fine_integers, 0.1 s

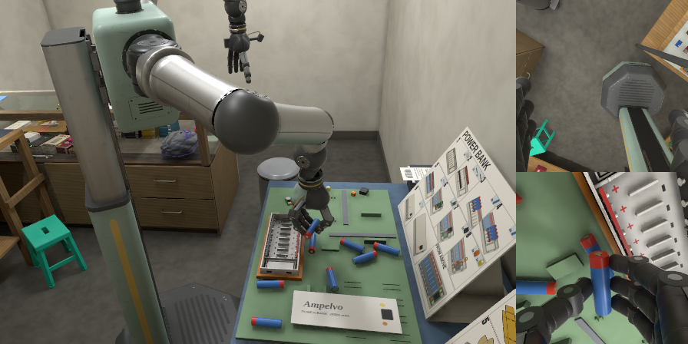R 375 -359 73, 8 12 -99, -64 77 4, 14, tips 0 -17 144, 23 15 147, 0 15 146, -23 14 147. L 414 298 302, 0 0 -100, 0 -100 0, 126, tips 0 76 145, 23 -74 147, 0 -74 147, -23 -74 147. Base. Camera 0 -1123 735, 26 83 -50, 94 -34 -7
37506,-35890,7316,-10198,28495,1294,1382,0,-1697,14449,2303,1464,14658,0,1455,14613,-2303,1428,14670,41442,29792,30232,31414,-4,-29,12610,0,7572,14487,2303,-7409,14653,0,-7408,14653,-2303,-7408,14654,0,0,0

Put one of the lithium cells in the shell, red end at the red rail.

37170,-34031,7412,-14468,26130,1315,0,0,-754,14105,2303,950,14491,0,987,14434,-2303,792,14465,41470,29789,30219,31410,-2,-37,12610,0,7575,14486,2303,-7410,14652,0,-7410,14652,-2303,-7410,14652,0,8,2
